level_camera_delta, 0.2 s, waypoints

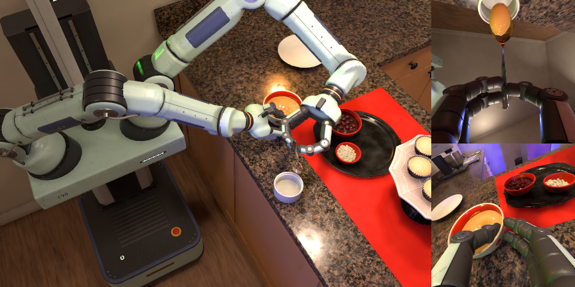R 181 1073 851, 73 55 41, 24 35 -90, 0, tips 0 -14 176, 15 9 178, -15 9 177. L 178 925 637, -59 30 -75, 77 -5 -63, 2, tips 0 14 159, 15 -9 161, -15 -11 160. Camera 2047, -4 81 58, 100 4 0

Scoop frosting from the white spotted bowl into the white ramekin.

R500500500500500500500t500507497i500495498m500495498 L487508477498492508498t500498498i500501500m500503498
